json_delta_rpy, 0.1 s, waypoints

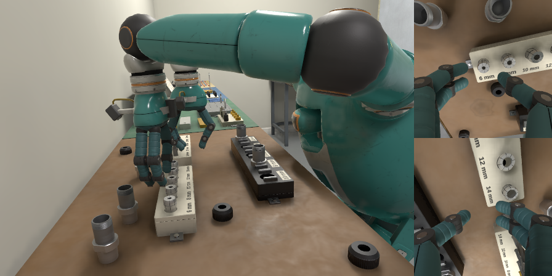R 484 76 967, 1 -1 -100, 98 -21 1, 34, tips 0 -26 145, 12 25 146, -12 26 146. L 546 281 979, -2 0 -100, -27 -96 0, 40, tips 0 29 145, 12 -28 146, -12 -28 146. Base. Camera 487 778 1175, -6 -96 -27, -99 8 -7

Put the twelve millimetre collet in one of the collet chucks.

{"right": {"position": {"x": 47.4, "y": 57.3, "z": -15.4}, "rotation": {"roll": 0.0, "pitch": -0.3, "yaw": 10.7}, "grip": 0.26, "index": {"index_x": 0.0, "index_y": -0.5, "index_z": 0.0}, "middle": {"middle_x": 0.0, "middle_y": -1.9, "middle_z": 0.0}}, "left": {"position": {"x": 84.8, "y": 66.5, "z": -11.5}, "rotation": {"roll": 0.4, "pitch": -0.6, "yaw": -0.5}, "thumb": {"thumb_x": 0.0, "thumb_y": 0.1, "thumb_z": 0.0}, "index": {"index_x": 0.0, "index_y": -0.1, "index_z": -0.1}, "middle": {"middle_x": 0.0, "middle_y": -0.1, "middle_z": -0.1}}, "base": {"forward": -0.4, "left": -0.3, "turn_left": 0.0}}
